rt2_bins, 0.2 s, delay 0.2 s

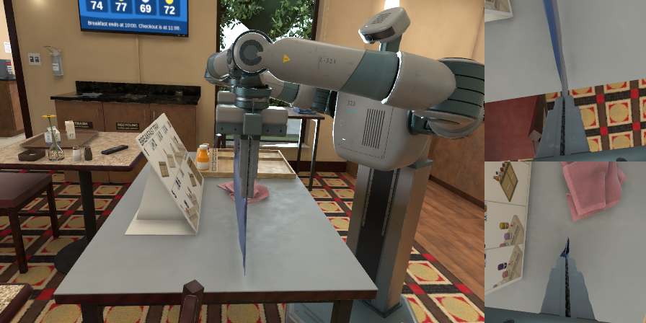R 569 -107 209, 0 0 -100, -86 51 0, 2. L 730 163 210, 0 0 -100, -86 51 0, 2. Base. Camera 1070 623 448, -55 -78 -30, -82 57 5

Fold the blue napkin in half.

0 118 134 121 128 128 128 254 118 134 121 128 128 128 255 128 128 128
